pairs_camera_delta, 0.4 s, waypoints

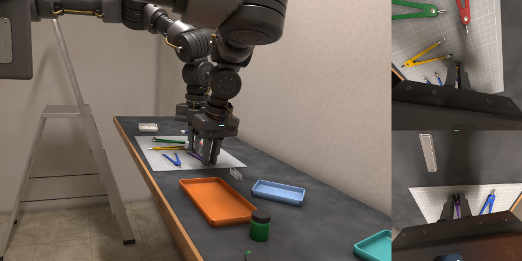R 35 76 805, -15 92 36, -87 5 -50, 15. L -5 46 899, -7 98 21, 96 12 -24, 7. Base. Camera 257, 6 -98 -21

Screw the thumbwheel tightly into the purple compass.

R: position x=+0 y=+0 z=+0 rotation rx=+0.0 ry=-0.2 rz=-0.1 grip=-6 | L: position x=+0 y=+0 z=+0 rotation rx=-4.0 ry=+57.0 rz=+11.8 grip=-7 | base forward=+0 left=+0 turn_left=+0.0
